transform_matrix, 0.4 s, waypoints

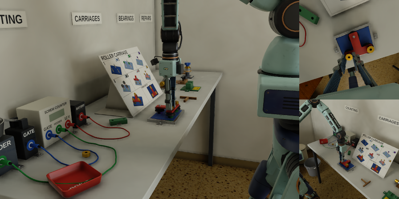R 423 -216 874, 0 0 -100, -8 -100 0, 24. Base. Camera 117 825 1206, 34 -90 -28, -94 -35 -3
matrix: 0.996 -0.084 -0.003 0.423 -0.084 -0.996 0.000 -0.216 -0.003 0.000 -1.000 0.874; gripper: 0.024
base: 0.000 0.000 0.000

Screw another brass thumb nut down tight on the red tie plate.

matrix: 0.997 -0.074 -0.004 0.421 -0.074 -0.997 -0.013 -0.219 -0.003 0.014 -1.000 0.874; gripper: 0.043
